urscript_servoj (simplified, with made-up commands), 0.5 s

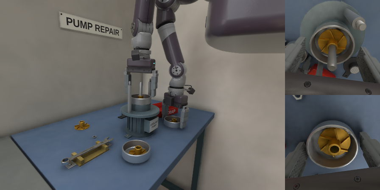R joints -14 73 17 110 0 -21 -61, 304 -130 20, 1 0 -100, -96 27 -1, 94. L joints -29 42 27 96 0 15 -47, 385 11 161, -1 0 -100, 97 26 0, 94. Torso joints 855. Base. Camera 56 447 276, 58 -79 -23, -80 -60 3
right: servoj([-0.2407, 1.2740, 0.3008, 1.9269, 0.0026, -0.3683, -1.0599])
right: rq_move(0)
left: servoj([-0.4999, 0.7402, 0.4776, 1.6686, 0.0057, 0.2584, -0.8168])
left: rq_move(0)
set_torso([0.855])
set_base([0.000, 0.000, 0.0000])

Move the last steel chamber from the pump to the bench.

left: servoj([-0.5011, 0.8083, 0.4928, 1.6233, 0.0061, 0.2198, -0.8159])
